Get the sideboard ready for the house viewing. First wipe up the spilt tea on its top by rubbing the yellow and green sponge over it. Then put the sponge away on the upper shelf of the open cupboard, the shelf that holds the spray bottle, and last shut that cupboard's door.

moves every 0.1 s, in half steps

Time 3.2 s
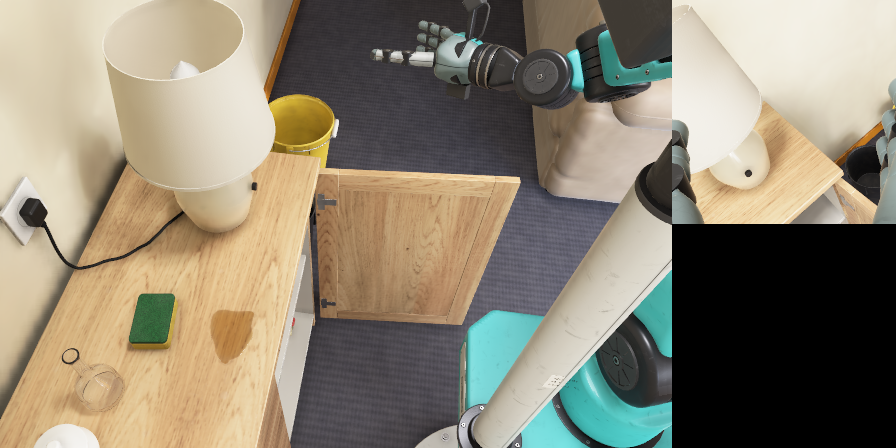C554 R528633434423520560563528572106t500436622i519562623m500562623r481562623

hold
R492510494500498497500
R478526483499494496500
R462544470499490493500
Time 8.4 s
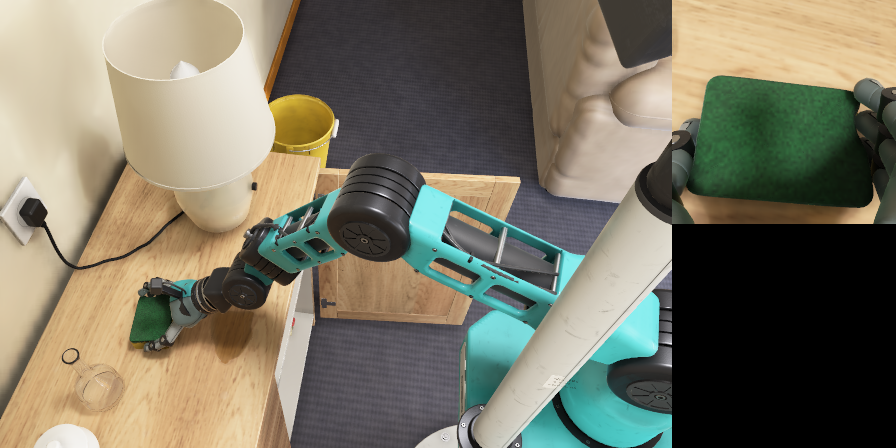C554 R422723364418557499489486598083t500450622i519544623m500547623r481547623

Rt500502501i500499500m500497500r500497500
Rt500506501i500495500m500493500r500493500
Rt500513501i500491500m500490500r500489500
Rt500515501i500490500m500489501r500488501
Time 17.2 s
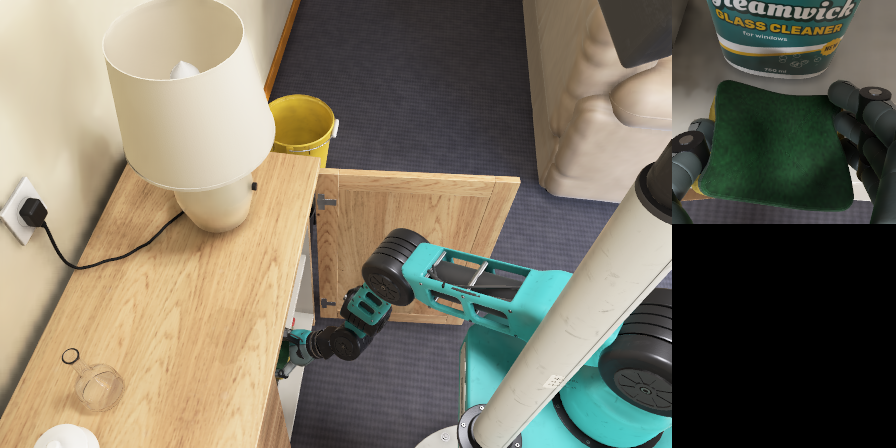C554 R465805384421561511504487599066t500454621i519531623m500535624r481537623

R459538509500500494500
R474536505
R484530504
R493518501
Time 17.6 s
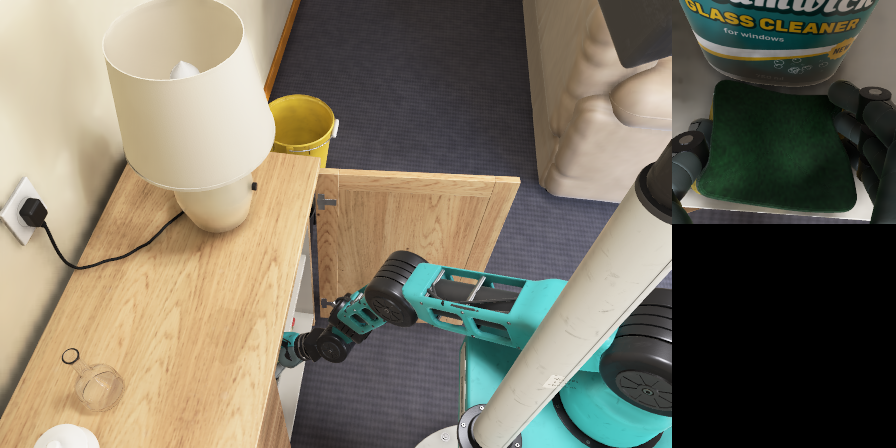C554 R460812385423562511503487599066t500454621i519531623m500535624r481537623

hold
hold
hold
Rr500496500
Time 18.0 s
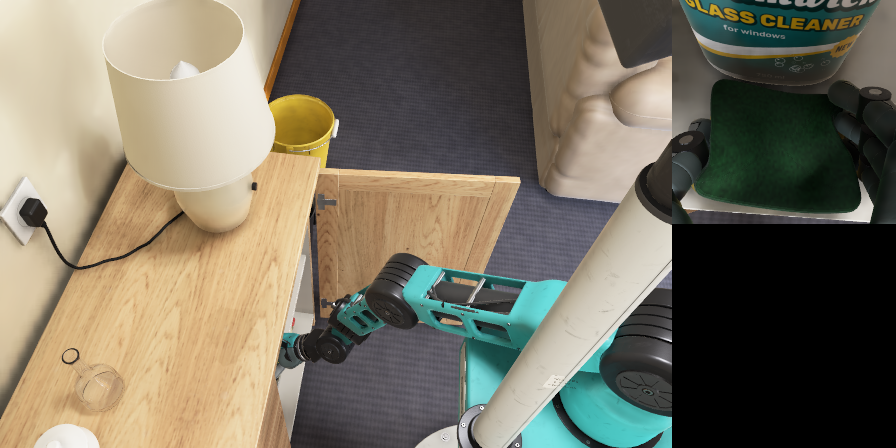C554 R460813385423562511503487599067t500454621i519531623m500535624r481537623

R500498500t500500502i500507502m500504501r500502501
R500496500t500491502i500517502m500515501r500513501
R500492500t500488501i500526500m500518500r500519500
R506480500t500486500i500520499m500520499r500518499
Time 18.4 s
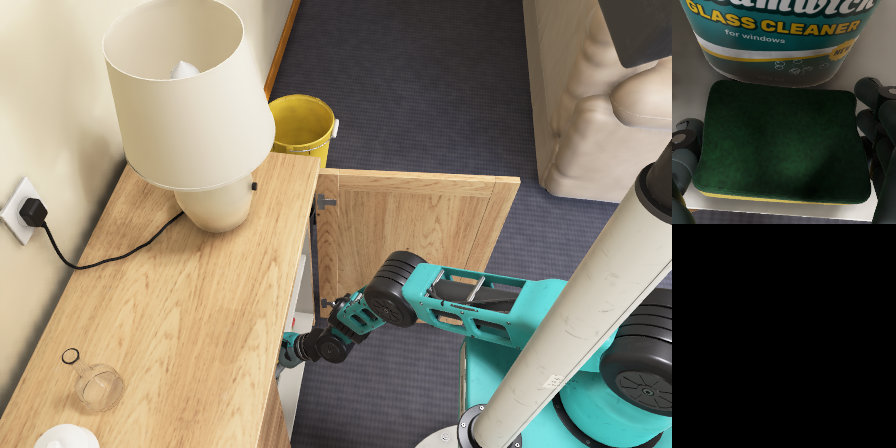C554 R460811385422562511503486599091t500445623i519549625m500551624r481552624

R516462499t500489498i500515498m500516497r500514498
R527448499500502500500t500493499m500509498r500506499
R542440498497504500500t500499499m500502499r500501499
R562442501496506501500t500501500m500498501r500498500
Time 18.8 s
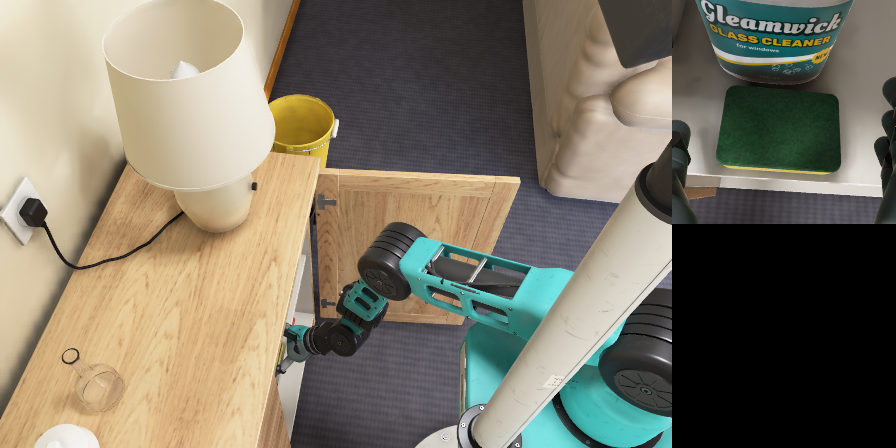C554 R467800384423562512506487599106t500438622i519559623m500562623r481561623

R579448501496506501500m500498501
R588452501494508503500
R589450502494508503500m500499500
R586444508493508501500
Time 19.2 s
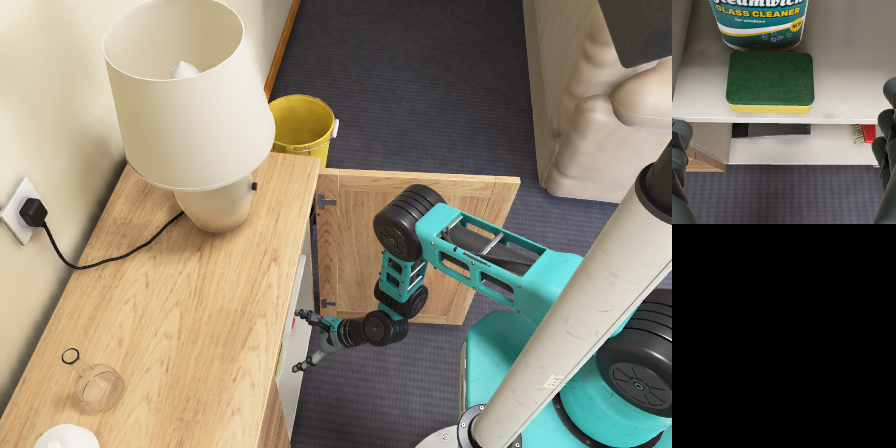C554 R486789385423562515512491599106t500439622i519560623m500560623r481559623

R576436512493508501500
R563426519494506503500
R551418523494504503500
R544412527494504503500
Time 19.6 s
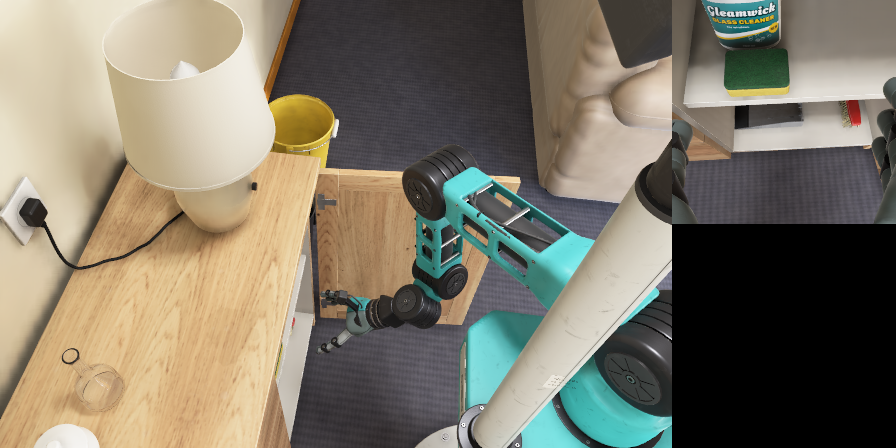C554 R499773389423562516516495599106t500439622i519560623m500559623r481559623

R536410529496504501500
R534410529496504501500
R532412527496502501500
R529424524496502501500
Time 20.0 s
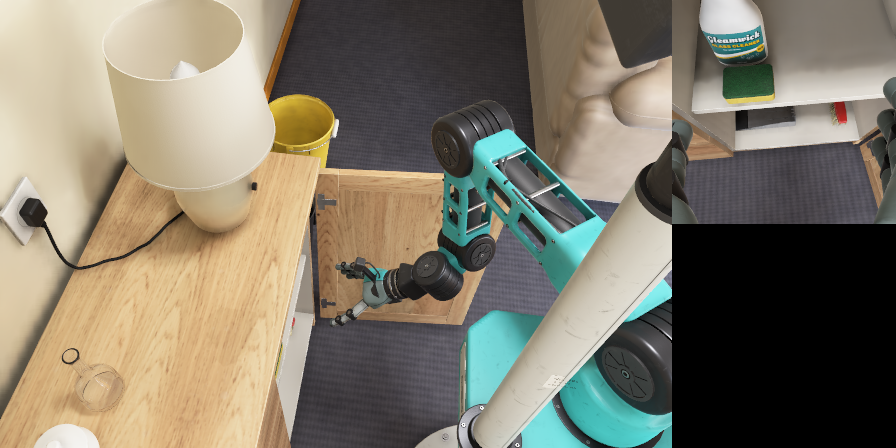C554 R506754395423561516519498598106t500439622i519560623m500559623r481559623

R522442520496502501500
R513470510
R503490503
hold
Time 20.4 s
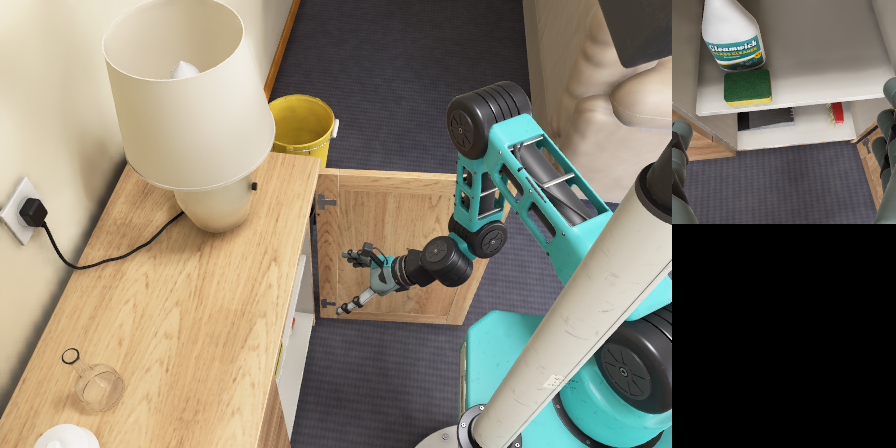C554 R508748396423561516520500598106t500439622i519560623m500559623r481559623

hold
R517480514t500502500i500498500m500498500r500498500
R532458530t500505500i500495500m500495500r500495500
R548442546499502499500t500505500r500495500
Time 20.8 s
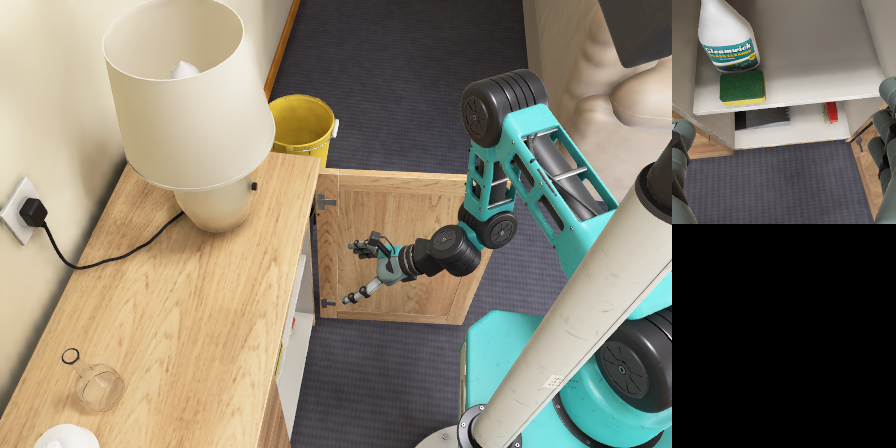C554 R513742400423561516520500598100t500442622i519556623m500556623r481556623

R557436556t500504500i500496500m500496500r500495500
R564436566t500503500i500496500m500496500r500495500
R569444570500500497500t500503500i500496500m500496500r500495500
R570454574t500503500i500496500m500496500r500495500
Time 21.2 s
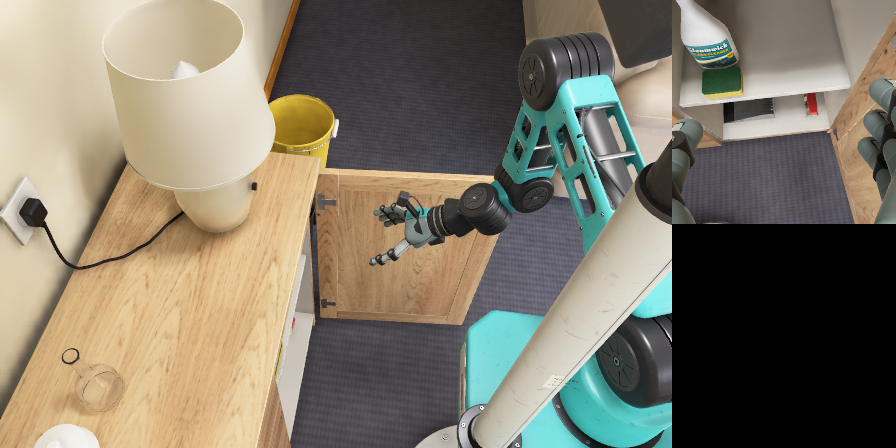C554 R527729415424563516521500598091t500446622i519552623m500551623r481550623

R573462577t500503500i500496500m500496500r500495500
R574472581499502499500t500503500i500496500m500496500r500495500
R574480584t500503500i500496500m500496500r500495500
R574488584t500504500i500496500m500496500r500495500
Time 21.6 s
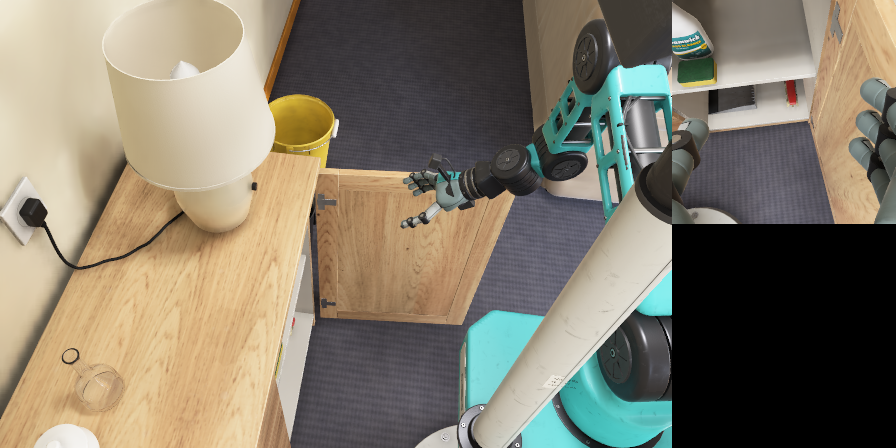C554 R543724432424563517522500598084t500449622i519547623m500547623r481545623

R574490584501502499500t500504500i500496500m500495500r500495500
R573490586t500504500i500496500m500495500r500495500
R565490590500502497500t500504500i500495500m500495500r500495500
R554492598t500504500i500495500m500495500r500495500
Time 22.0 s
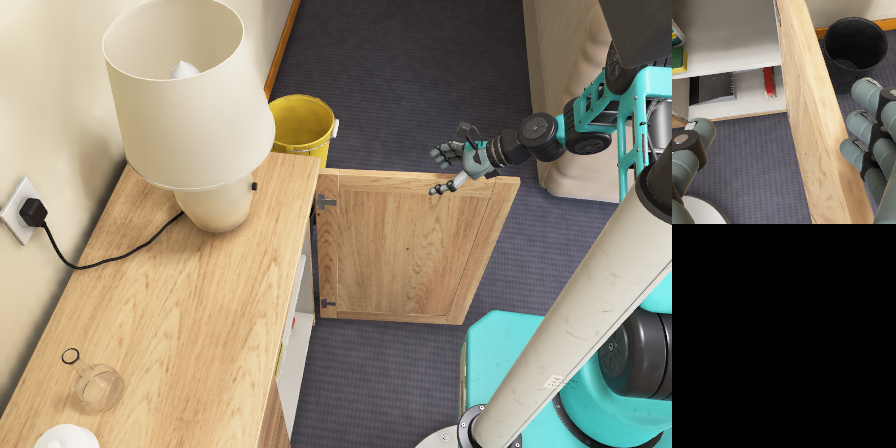C554 R557722451425564518523500597074t500453622i519542623m500542623r481539623

R538496605t500504500i500495500m500495500r500495500
R523498609t500504500i500495500m500495500r500495500
R512502609t500505500i500495500m500495500r500495500
R507516605t500505500i500495500m500495500r500495500
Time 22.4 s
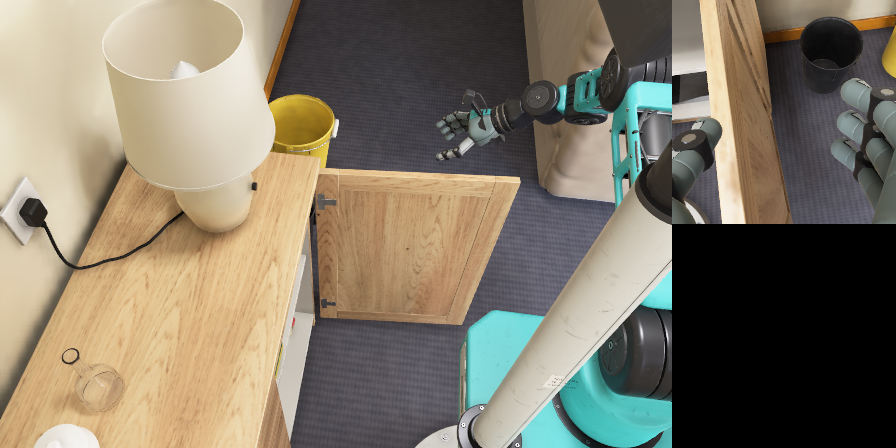C554 R562722474426564517523500597065t500457622i519537623m500536623r481534623

R505534596t500505500i500495500m500495500r500495500
R502560565t500505500i500495500m500495500r500495500
R501584533t500505500i500495500m500495500r500495500
R500588500i500495500m500495500r500495500
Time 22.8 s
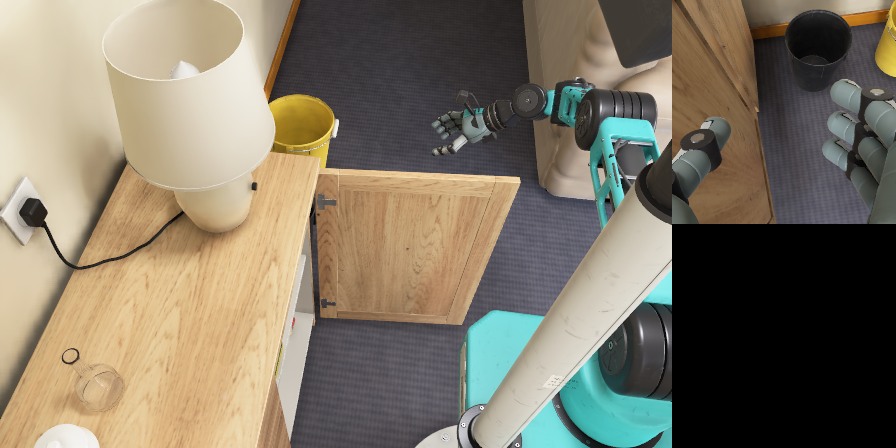C554 R563736485425564517523501597054t500462622i519532623m500531623r481528623

R499578473t500504500i500495500m500495500r500495500
R499550450t500504500i500495500m500495500r500495500
R499522434t500505500i500495500m500495500r500495500
R498502421501500501500t500505500i500495500m500495500r500495500
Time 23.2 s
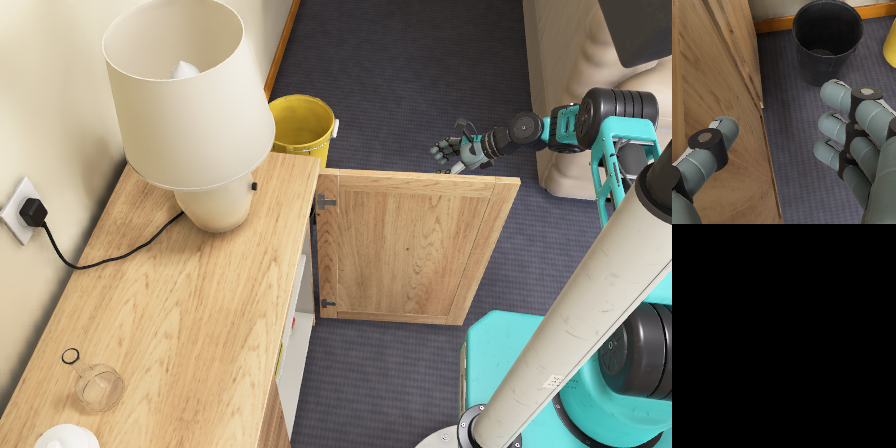C554 R563745474425564518523500597044t500467622i519526623m500525623r481523623

R495500409t500505500i500495500m500495500r500495500
R494500405500498503500t500505500i500495500m500495500r500495500
R490500401t500505500i500495500m500495500r500495500
R481500398t500506500i500495500m500495500r500495500
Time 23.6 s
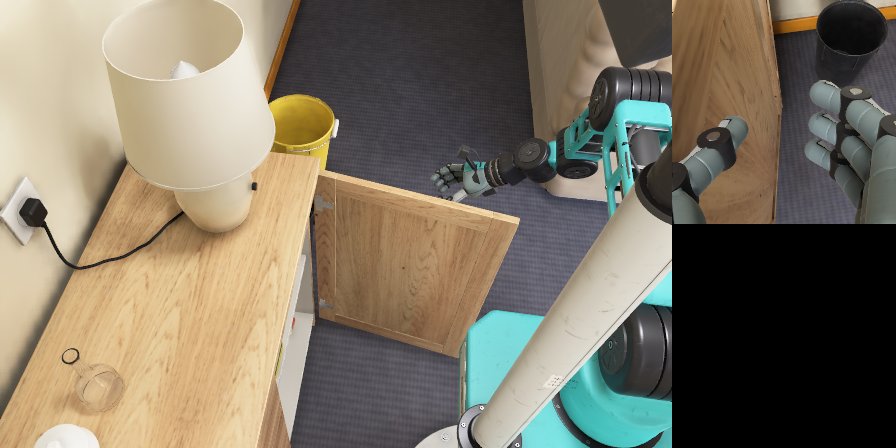C554 R561745453424563518523500597033t500472622i519521623m500520623r481517623

R474500399500498503500t500506500i500495500m500495500r500495500
R466500402t500506500i500495500m500495500r500495500
R459500406500498503500t500506500i500495500m500495500r500495500
R452500408t500506500i500495500m500495500r500495500
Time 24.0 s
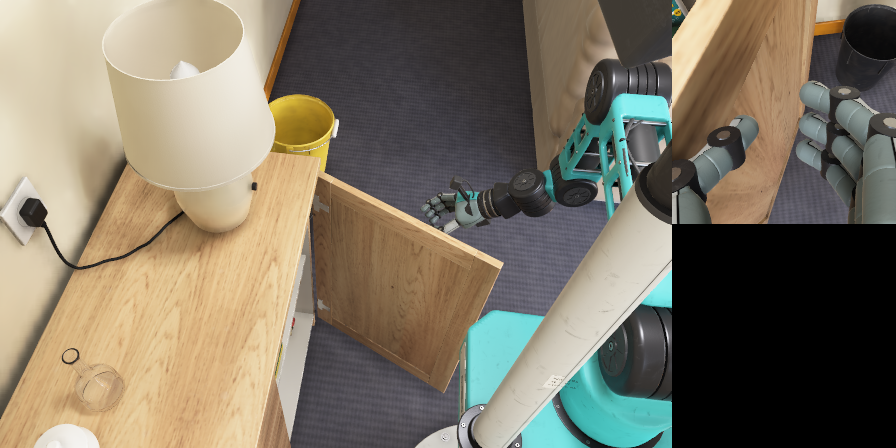C554 R553745433423561517522500598022t500478622i519515623m500514623r481512623

R447500412500498503500t500506500i500495500m500495500r500495500
R439500417t500506500i500494500m500495500r500495500
R434500424t500506500i500494500m500494500r500495500
R427500428499498501500t500506500i500494500m500494500r500495500
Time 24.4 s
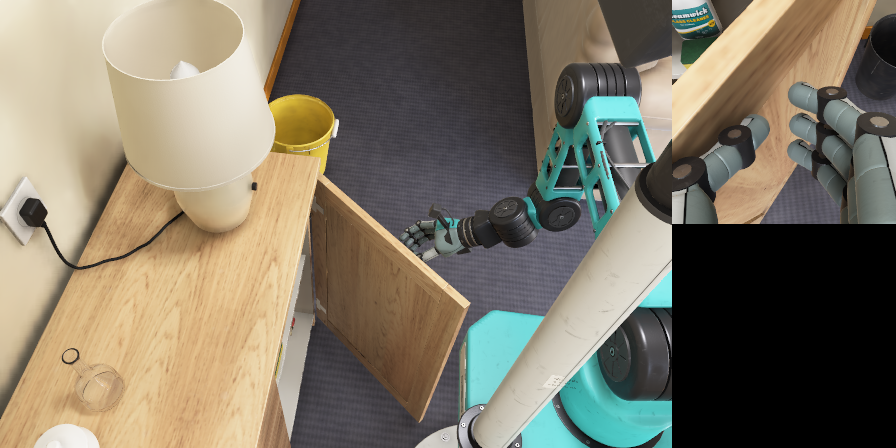C554 R540745415422561517521500598010t500485622i519509624m500509623r481507623

R423500433500498503500t500506500i500494500m500494500r500495500
R417500438t500506500i500494500m500495500
R416500448t500506500
R418502457t500506500
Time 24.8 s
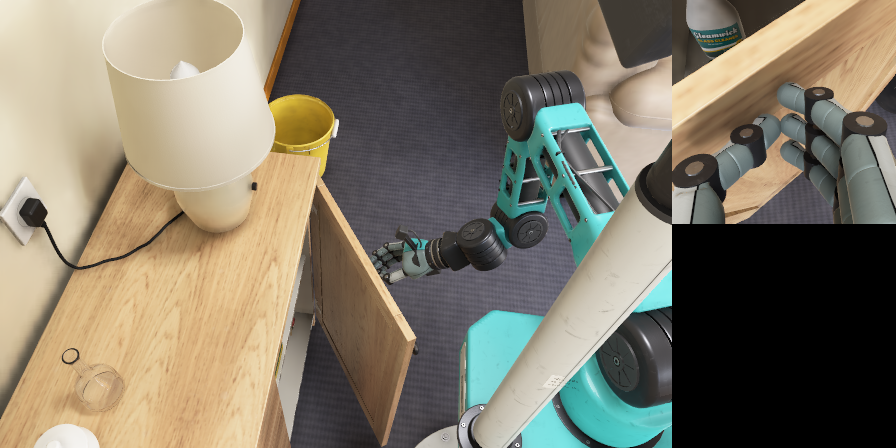C554 R522745403421560516520500598000t500491622i519504624m500504624r481503623

R421502462t500502499i500498499m500498499r500499499
R427500471t500505497i500497498m500496498r500498498
R432498479501500501500t500507496i500497498m500495497r500497498
R441500485t500508496i500496498m500494497r500497499
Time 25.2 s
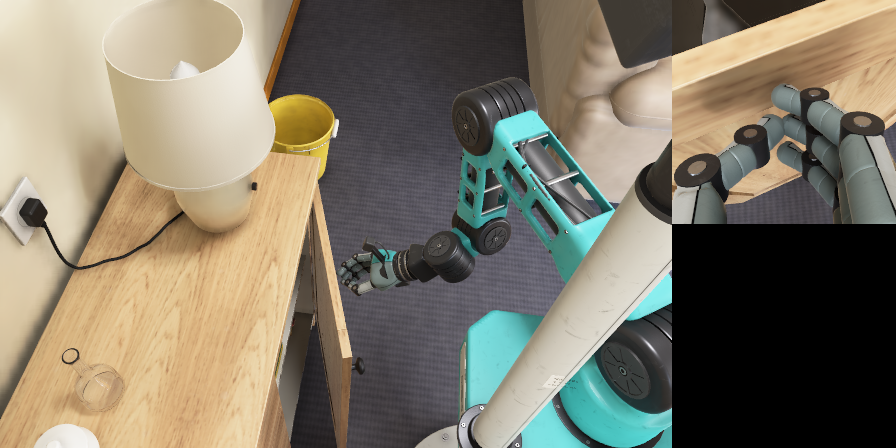C554 R507745398421559516520500598000t500494621i519501622m500504624r481500622

R448500490t500508496r500497499
R456500492
R460500494t500505498i500499500m500494498r500499500
R465500495t500502500i500502501m500496499r500502501
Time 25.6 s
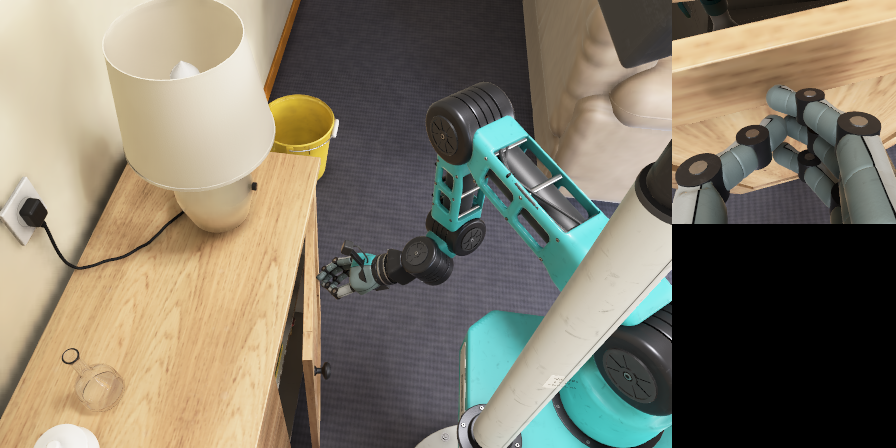C554 R497745396421559516520500598000t500495621i519499621m500505624r481498621

R467500498t500501500
R472500500
R473500498
R475498500500498500500m500496498
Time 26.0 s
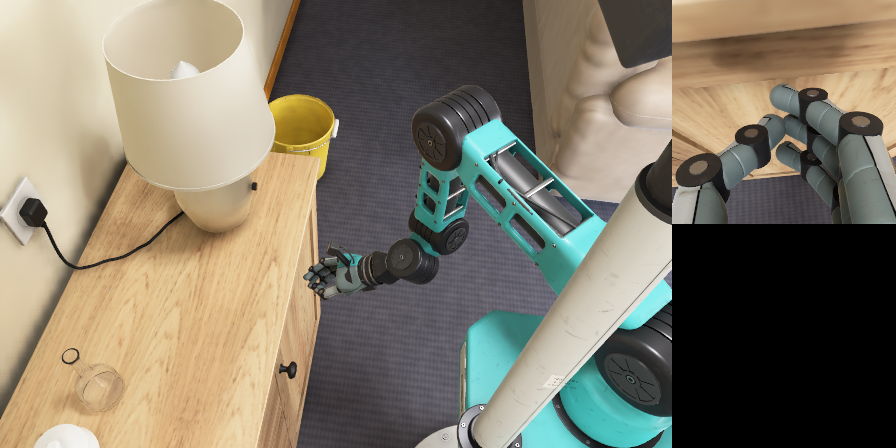C554 R491745396421559516520500598000t500494621i519500622m500505624r481500622

R477498500
R486500500500500500500
hold
Rm500497499
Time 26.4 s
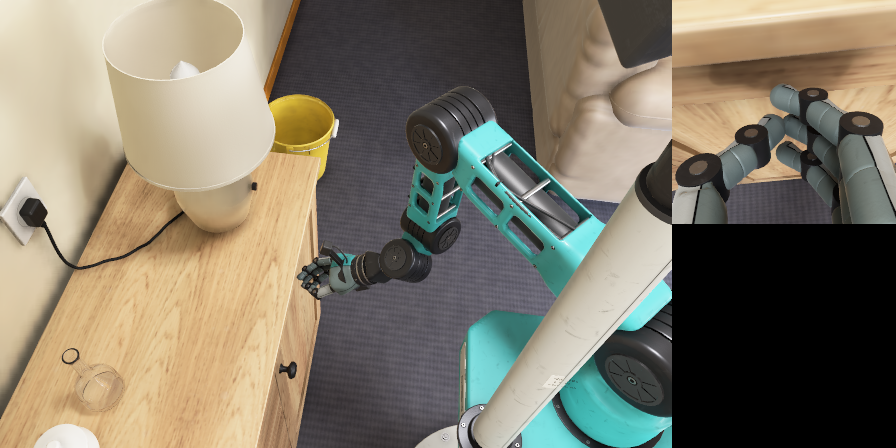C554 R489745396421559516519500598000t500494621i519500622m500505624r481500622

hold
R503500500t500501499r500501501
R520494497t500490504i500513505m500509503r500513505
R542486495500502500500t500464506i500537506m500530505r500537506
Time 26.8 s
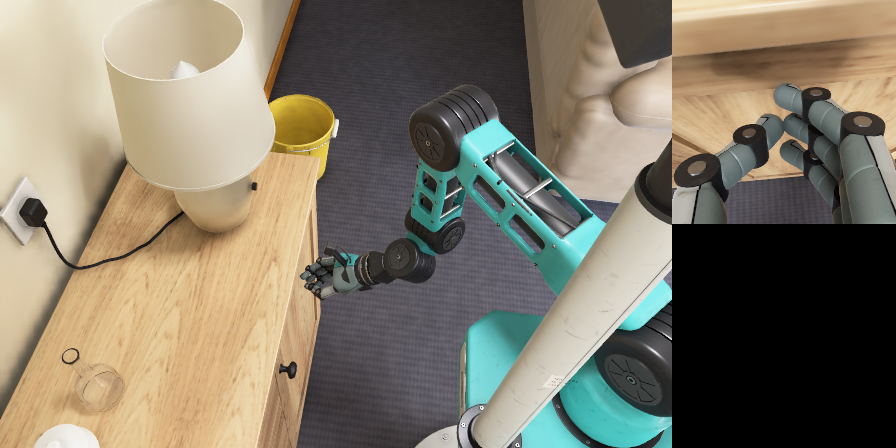C554 R492744395421559516520500598004t500490623i519506625m500508625r481506625

R564470496499510499500t500448502i500557501m500548502r500557501
R578458499499520499500t500450497i500548498m500547498
R579452504499528499500t500466494i500533494m500534494r500533494
R569452508499532496500
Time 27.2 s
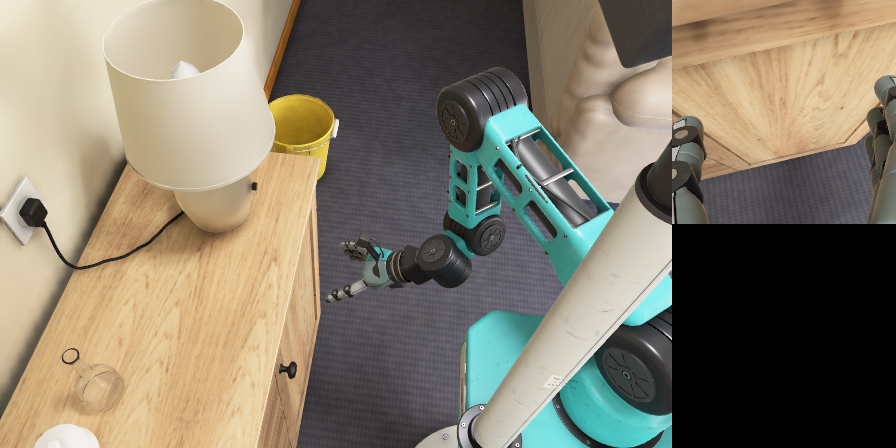C554 R508736396425560528535500594102t500441624i519558625m500558626r481558625

R552460508499528496500
R537470506499520499500
R518486504500510500500
R506494503
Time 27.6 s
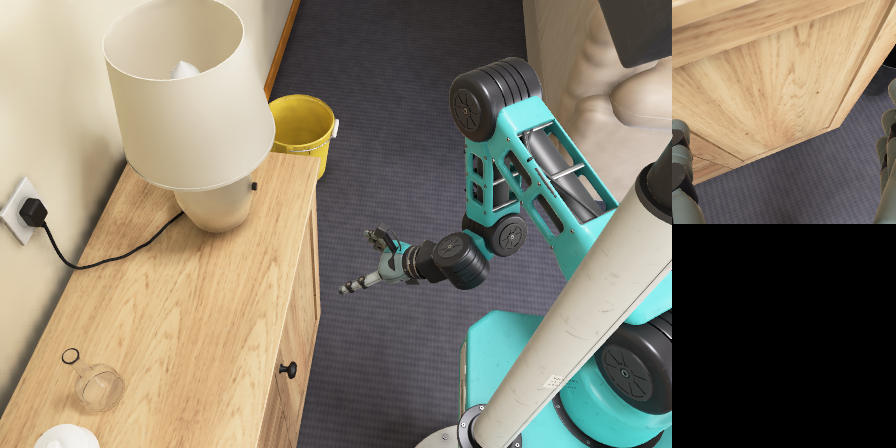C554 R514730397430562536546500589106t500437622i519562623m500562623r481562623

hold
hold
hold
hold
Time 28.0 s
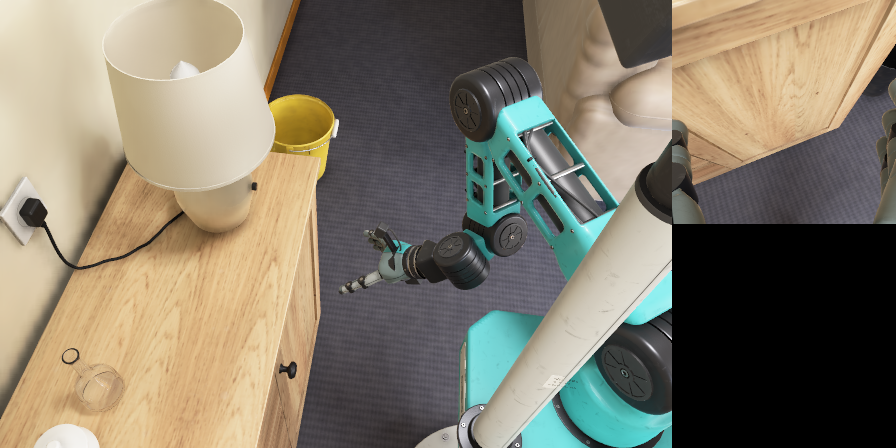C554 R514730397430561536546500589106t500436622i519562623m500562623r481562623

hold
hold
hold
hold
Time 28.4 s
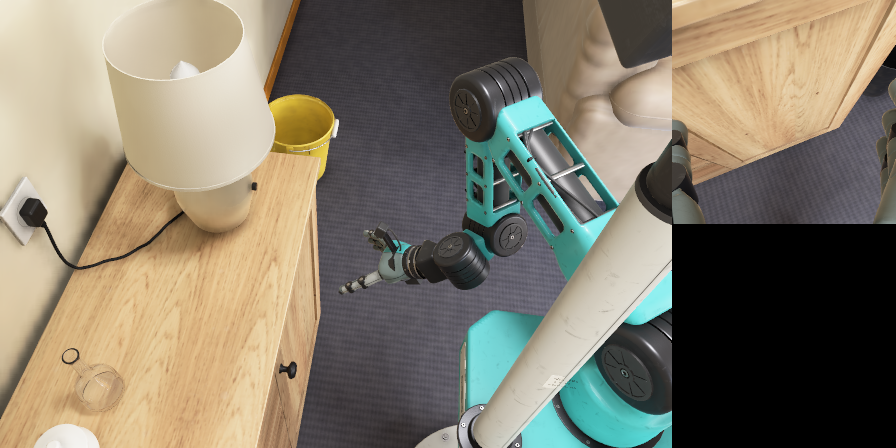C554 R514730397430561536546500589106t500436622i519562623m500562623r481562623

hold
hold
hold
hold
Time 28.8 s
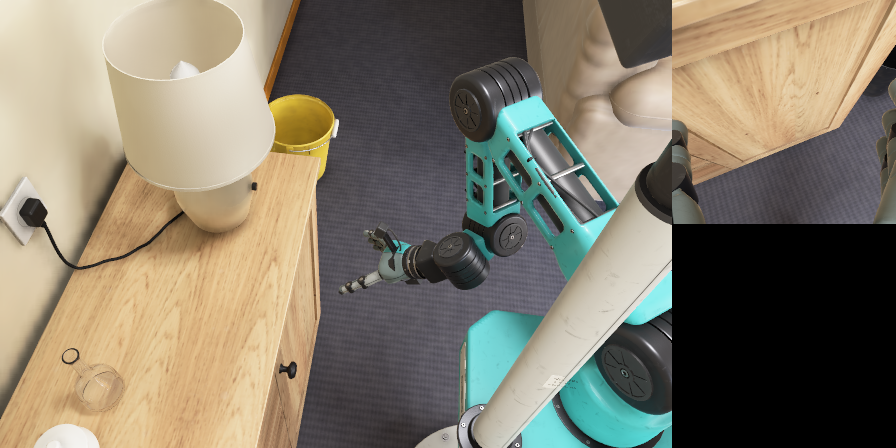C554 R514730397430561536546500589106t500436622i519562623m500562623r481562623

hold
hold
hold
hold
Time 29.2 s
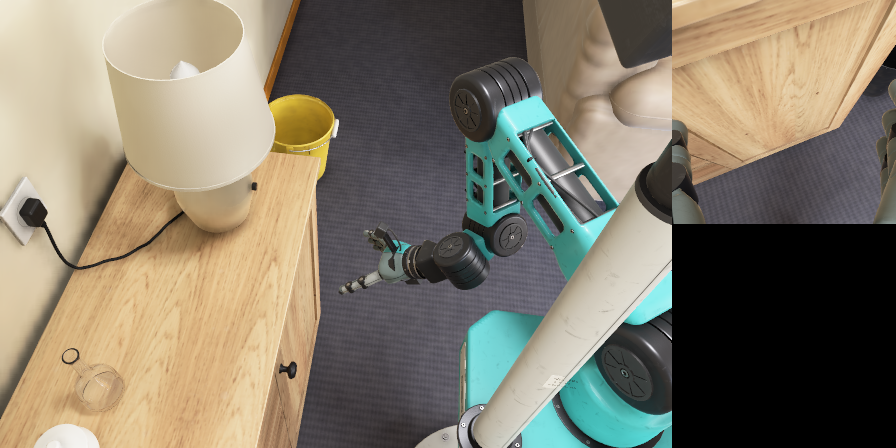C554 R514730397430561536546500589106t500436622i519562623m500562623r481562623

done
